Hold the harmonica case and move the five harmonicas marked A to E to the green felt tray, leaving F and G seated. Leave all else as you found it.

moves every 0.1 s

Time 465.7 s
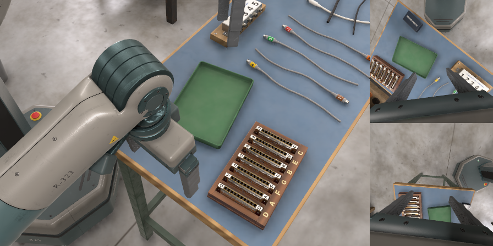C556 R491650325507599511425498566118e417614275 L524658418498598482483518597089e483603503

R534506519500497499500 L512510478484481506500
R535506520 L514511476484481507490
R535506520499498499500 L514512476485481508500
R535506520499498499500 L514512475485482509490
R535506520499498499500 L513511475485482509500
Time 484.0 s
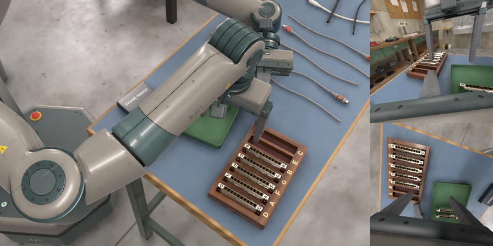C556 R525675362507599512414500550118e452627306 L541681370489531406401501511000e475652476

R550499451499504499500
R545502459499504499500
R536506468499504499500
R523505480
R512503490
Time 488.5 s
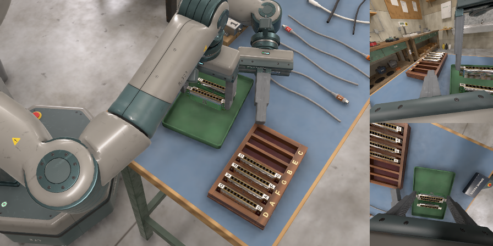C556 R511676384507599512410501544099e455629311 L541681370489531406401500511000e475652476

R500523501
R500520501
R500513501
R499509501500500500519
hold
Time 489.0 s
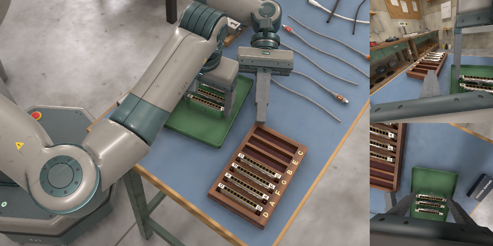C556 R511683384507599512410501544110e455633311 L541681370489531406401500511000e475652476

hold
hold
hold
hold
R500489500500501500500
R501479496500502500500
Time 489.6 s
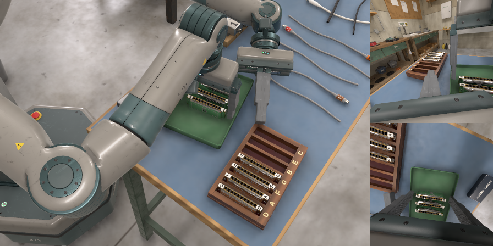C556 R511683384506599512410501544118e454633311 L541681370489531406401500511000e475652476

R506474483500503500500
R511476468500503500500
R516484452500503500500
R518491443500503500500e485489478
R520497438500503500500
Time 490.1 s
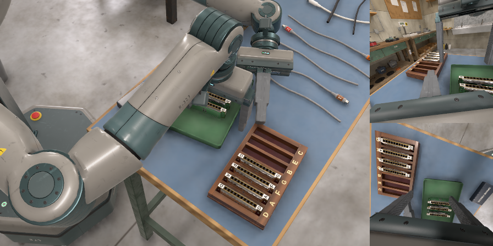C556 R516675369507599512412500548118e452628305 L541681370489531406401501511000e475652476

R521498437500503500500
R521499437500503500500
R521499437499503499500
R520499438499504499500
R519500441499504499500
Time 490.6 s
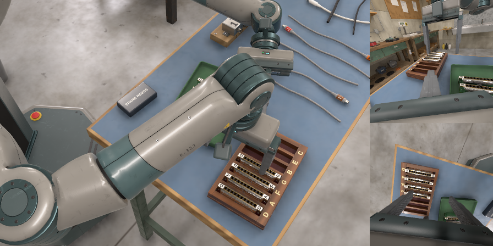C556 R525675343507599512414500552118e446626298 L541681370489531406401501511000e475652476

R517502449
R513506461499503499500
R508505476
hold
R501500496
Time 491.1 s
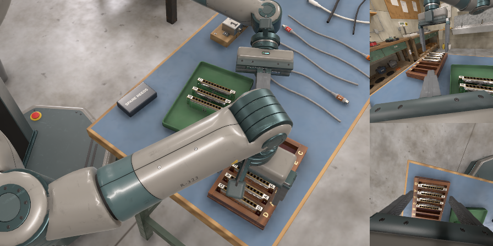C556 R530677330508599511416501554118e444625297 L541681370489531406401501511000e475652476

hold
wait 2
R499507501
R499514501
R499517501
R499513501
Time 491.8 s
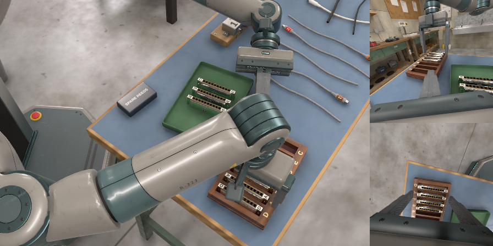C556 R530681330508599511416501554118e444627297 L541681370489531406401500511000e475652476

R499507501
hold
hold
R499500501500500500470
hold
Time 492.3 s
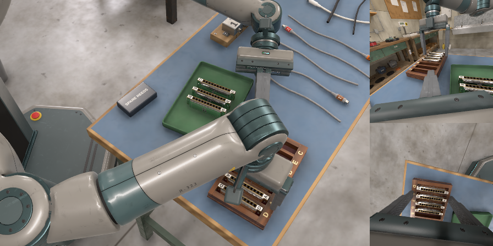C556 R530683330508599511416501554114e444628296 L541681370489531406401501511000e475652476

hold
R500499500
hold
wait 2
R499493501
R499486501e503491501
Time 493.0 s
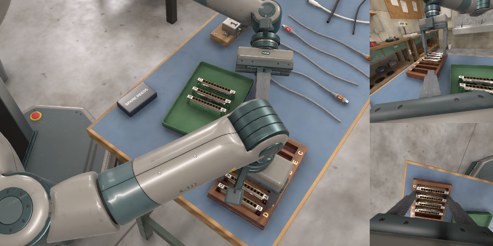C556 R530682330508599511416501554099e444628297 L541681370489531406401500511000e475652476

R499478501
R498474503
R494473513500499500500
R488475526500498500500
R481482540500497500500
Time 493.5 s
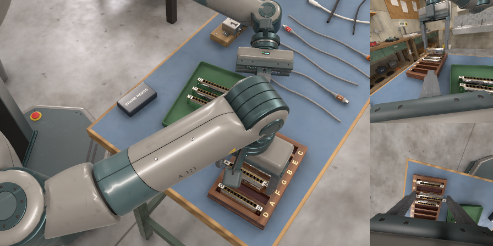C556 R528673334508599511416501553099e444623296 L541681370489531406401500511000e475652476

R477490551500497500500
R474495557501496501500
R472498559501496501500
R472499560501496501500e510503511
R472500560500496501500e512504514
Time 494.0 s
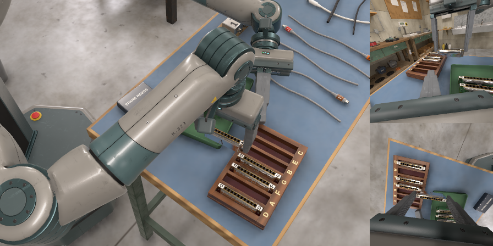C556 R517671357508599511413501549099e446625298 L541681370489531406401500511000e475652476

R472500559500496501500e514503516
R473502556501496501500
R477508547501496501500
R483513535501496500500
R490512522
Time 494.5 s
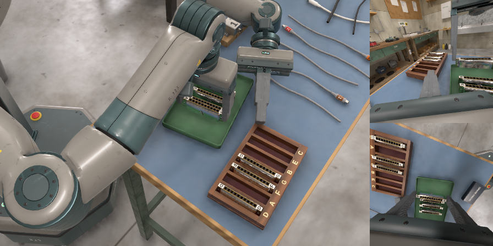C556 R508674376507599512410501545099e451627304 L541681370489531406401500511000e475652476

hold
hold
hold
hold
R499509501
R499518501
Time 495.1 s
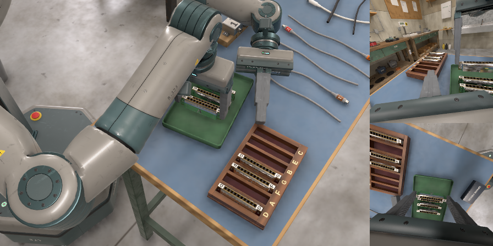C556 R508676377507599513410501544099e451629305 L541681370489531406401500511000e475652476

R499522501
R499519501
R500513501
R499508501500500500519
hold
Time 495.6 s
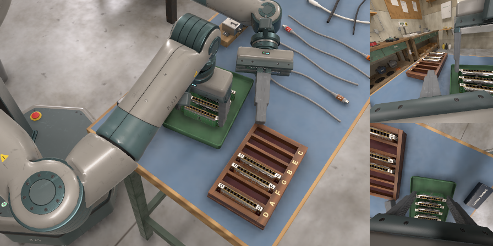C556 R507683377507599513410500544099e450633304 L541681370489531406401500511000e475652476

hold
hold
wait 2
R500490500499501500500
R501480496499502500500
R506474484500503500500
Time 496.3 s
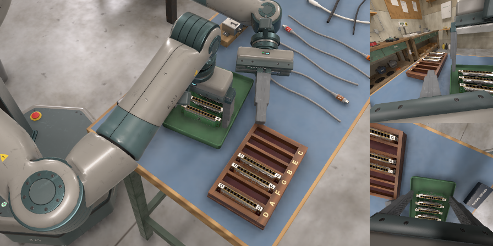C556 R508681377507599512410501545118e450632305 L541681370489531406401500511000e475652476

R510476468500503500500
R515485453500503500500
R518492444500503500500
R520496439500503500500
R521498438500503500500
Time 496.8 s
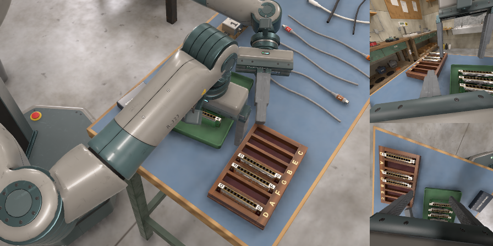C556 R514676360507599512412500548118e445628298 L541681370489531406401500511000e475652476

R521498437499503499500e486492485
R520499438499503499500
R520499439499504499500
R519501442
R516503450499504499500
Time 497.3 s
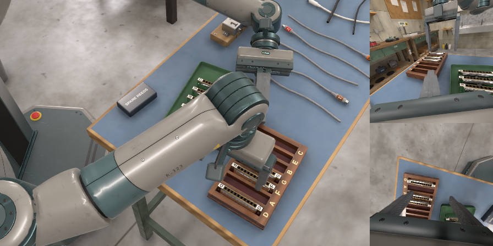C556 R522675335507599512415500552118e441625293 L541681370489531406401501511000e475652476

R512506461
R507505477499503500500
R503503489
hold
hold
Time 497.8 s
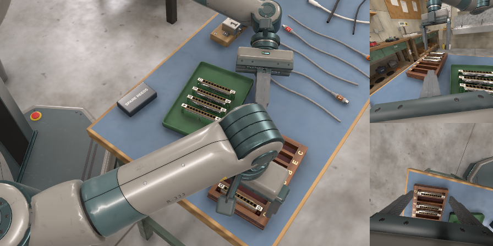C556 R526677324508599511416500555118e440625292 L541681370489531406401501511000e475652476

hold
R500507501
R500514501
R500516501
R500513501
hold
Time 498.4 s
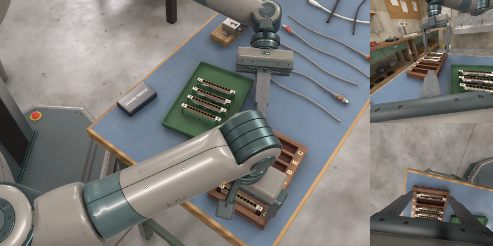C556 R526682324508599511416500555118e440627293 L541681370489531406401500511000e475652476

hold
hold
R499499501500500499470
hold
hold
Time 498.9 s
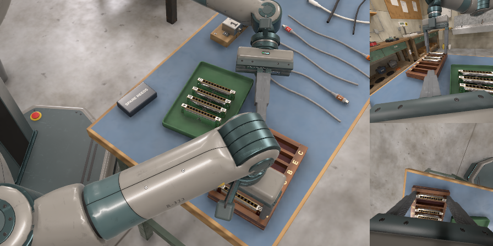C556 R526683324508599511416501555099e439628292 L541681370489531406401501511000e475652476

hold
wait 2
R499493501
R499486501
R499478501
R498474503
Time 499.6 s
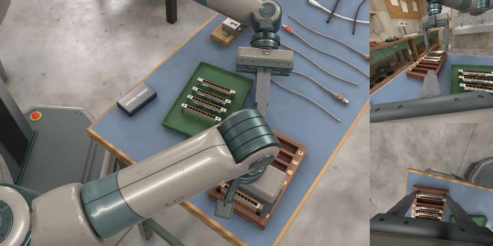C556 R526680324509599511416501555099e440626292 L541681370489531406401501511000e475652476

R494473512500499500500
R488475525500497501500e504488502
R482483539500496501500e504495503
R477489550500496501500e504500504
R474496556500496501500e504505505
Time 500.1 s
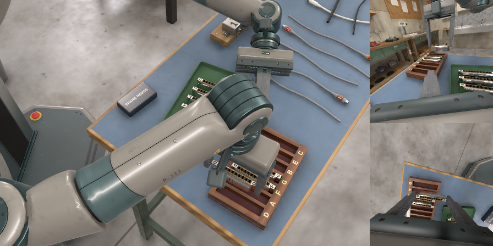C556 R521671334508599511415501552099e440623292 L541681370489531406401501511000e475652476

R472498558e508505508
R472499559501496500500e509505509
R472500559501496500500
R473501558501496501500
R474502555501496501500
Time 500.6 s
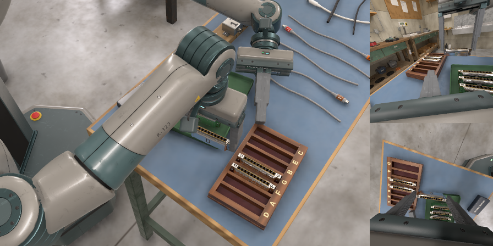C556 R510671357508599512412501548099e443625295 L541681370489531406401500512000e475652476

R479508546500496501500
R484513535500496500500
R490512522
R494507511
hold
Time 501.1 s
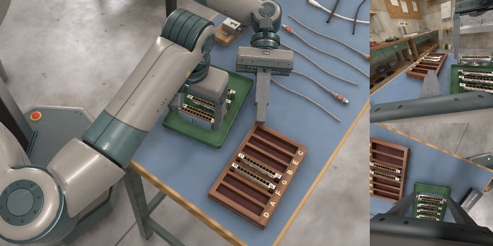C556 R504675370507599512410501544099e446628299 L541681370489531406401500511000e475652476

hold
hold
R500508501
R500517501
R500522501
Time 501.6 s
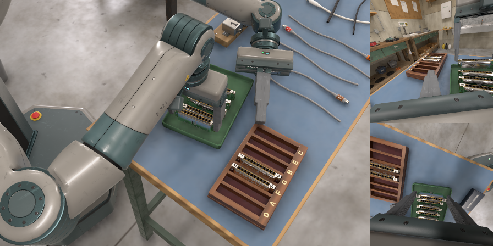C556 R504679370507599512410501544099e446630299 L541681370489531406401501511000e475652476

R500519501
R500513501
R499508501500500500519
R499504501
hold
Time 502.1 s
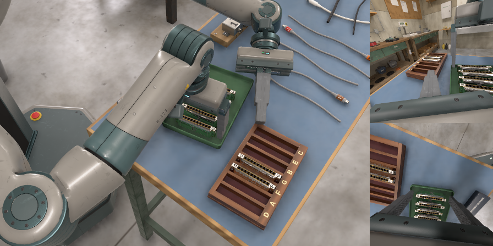C556 R504683371507599512410501544118e445633299 L541681370489531406401501511000e475652476

hold
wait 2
R499490501 L499492506
R499479501 L500481511501499500523
R499465501 L501466519
R499455501 L501454525500500500540e508483531
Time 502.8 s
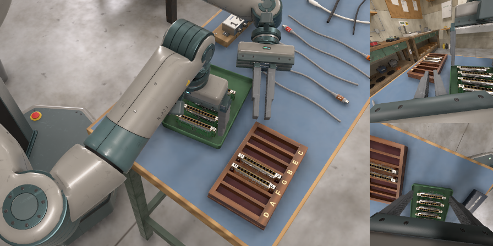C556 R504679370506599512410500544118e446630299 L542677372490532406401500511023e476651481

R498450502 L501449530500500500522
R499452501 L501451531500501500528
R499459501 L501459528
R499467501e506481504 L501467523
R499479501 L500479515
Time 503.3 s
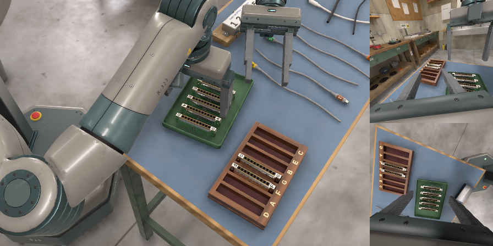C556 R504661370507599512410501544118e448621300 L543660383490533406401500511068e479644494

R499488501
hold
hold
hold
hold
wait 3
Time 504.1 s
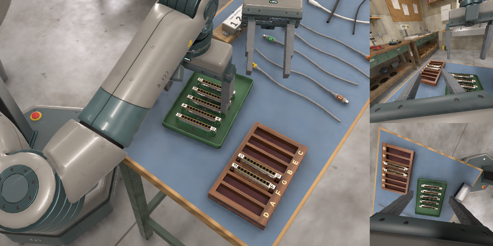C556 R504659371506599512410500544118e449619300 L543657385489532406401500511068e479643495

hold
hold
hold
hold
hold
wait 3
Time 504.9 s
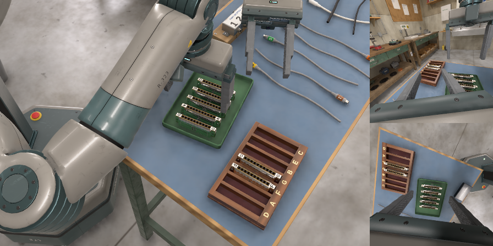C556 R504659371506599512410500544118e449619300 L543657385489532406401500511068e479643495

done
